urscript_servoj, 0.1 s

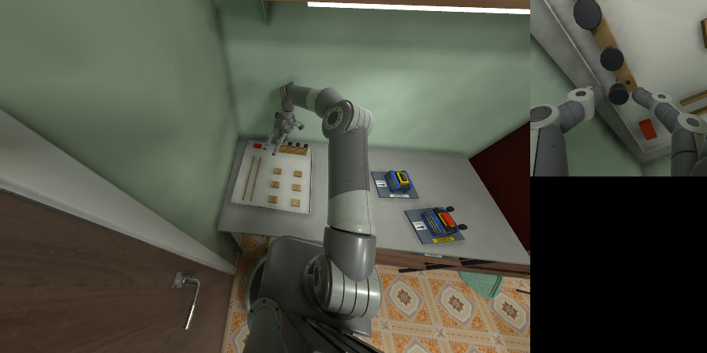R joints -5 64 31 59 -50 77 -143, 727 242 90, -4 2 -100, -90 43 4, 32, tips 0 -29 176, 30 125 157, 0 27 178, -30 123 159. Torso joints 830. Base. Camera 7 173 835, 52 13 -85, 24 -97 0
servoj([-0.0786, 1.1102, 0.5378, 1.0377, -0.8760, 1.3443, -2.5010])
rq_move(201)
set_thumb([0.000, -0.029, 0.176])
set_index([0.030, 0.125, 0.157])
set_middle([0.000, 0.027, 0.178])
set_ring([-0.030, 0.123, 0.159])
set_torso([0.830])
set_base([0.000, 0.000, 0.0000])

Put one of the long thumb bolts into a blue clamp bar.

servoj([-0.0779, 1.1088, 0.5379, 1.0397, -0.8749, 1.3427, -2.4968])
rq_move(202)
set_thumb([0.000, -0.027, 0.176])
set_index([0.030, 0.125, 0.158])
set_middle([0.000, 0.026, 0.178])
set_ring([-0.030, 0.125, 0.157])
set_base([0.000, 0.000, 0.0003])
